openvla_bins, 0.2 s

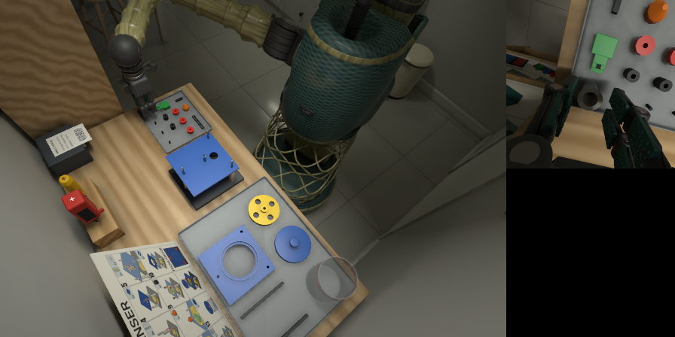R -378 -224 1010, -9 46 88, 60 73 -32, 44. Camera 879, 9 -47 -88

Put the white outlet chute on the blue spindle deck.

127 129 130 128 128 128 101
